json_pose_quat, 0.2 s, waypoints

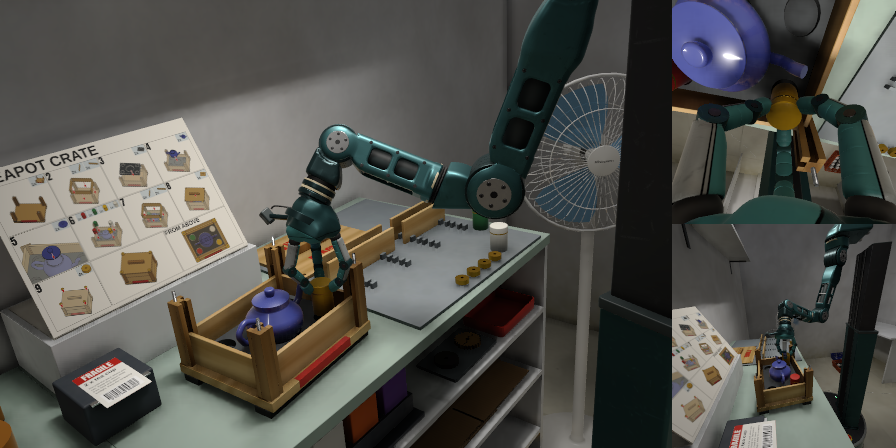R 350 310 127, 0 0 -100, 5 -100 0, 32, tips 0 -24 151, 21 12 151, -21 12 151. Base. Camera -505 752 619, 81 -46 -37, -53 -84 -11
{"arm": {"position": [0.350, 0.310, 0.127], "rotation": [0.002, -1.000, -0.024, -0.001], "gripper": 0.032, "thumb": [0.000, -0.024, 0.151], "index": [0.021, 0.012, 0.151], "middle": [-0.021, 0.012, 0.151]}, "base": [0.000, 0.000, 0.000]}

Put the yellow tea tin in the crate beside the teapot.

{"arm": {"position": [0.349, 0.310, 0.116], "gripper": 0.017, "thumb": [0.000, 0.003, 0.137], "index": [-0.013, -0.007, 0.128], "middle": [0.012, -0.007, 0.128]}}
